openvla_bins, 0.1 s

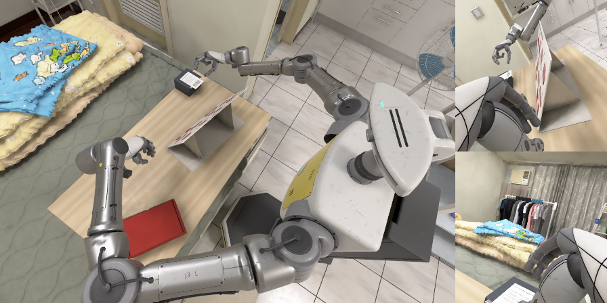R -143 -441 1164, -66 54 52, -75 -54 -39, 43, tips 14 21 134, 26 81 135, 7 80 135, -11 43 71. L -312 23 833, 3 42 91, -43 83 -37, 16, tips 16 -35 134, 25 -67 135, 6 -67 135, -12 -67 131. Base. Camera 1140, 11 -42 -90

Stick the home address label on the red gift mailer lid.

128 128 128 128 128 128 107 128 128 128 128 128 128 128 128 128 128 128 128 128 128 128 128 128 128 40 128 128 128 128 128 128 128 128 128 128 128 128 128 128 128
